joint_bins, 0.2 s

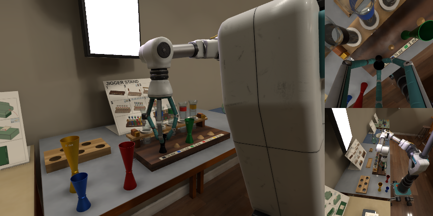R joints 114 41 -100 120 -79 85 68, 402 -81 78, -1 -1 -100, -98 -18 1, 22, tips 0 -18 198, 15 9 199, -15 9 199. Torso joints 249. Base. Camera -12 303 308, 71 -67 -21, -69 -72 -3

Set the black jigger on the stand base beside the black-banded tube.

128 128 128 128 128 128 128 30 128 120 131 139 134 132 117 134 132 128 128 128 128
